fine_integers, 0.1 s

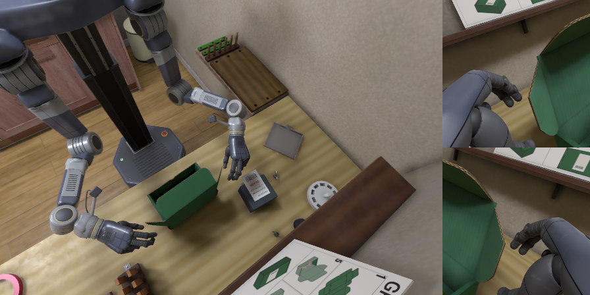R 619 -186 161, 32 52 -79, 82 27 51, 55, tips 15 11 124, 24 82 126, 6 82 125, -10 41 66, -21 39 59. L 620 166 163, 31 -52 -79, -82 28 -51, 56, tips 15 -11 124, 24 -82 125, 7 -82 126, -10 -40 66, -22 -39 59. Base. Camera 777 -69 953, -29 32 -90, 62 78 7
61893,-18640,16132,-15983,-24975,-10083,5537,1459,1127,12432,2403,8165,12556,618,8165,12519,-976,4054,6586,-2095,3897,5916,61976,16641,16335,15872,-24993,10052,5590,1498,-1124,12403,2380,-8213,12527,661,-8214,12551,-971,-4020,6601,-2152,-3917,5922,0,0,0

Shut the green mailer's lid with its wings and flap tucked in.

63705,-16664,18268,-13482,-23656,-8826,5523,1448,1149,12431,2397,8148,12555,615,8163,12523,-979,4052,6565,-2065,3902,5923,63775,14650,18517,13365,-23665,8854,5551,1502,-1134,12405,2438,-8216,12529,657,-8228,12546,-982,-4018,6548,-2134,-3926,5925,-5,5,0
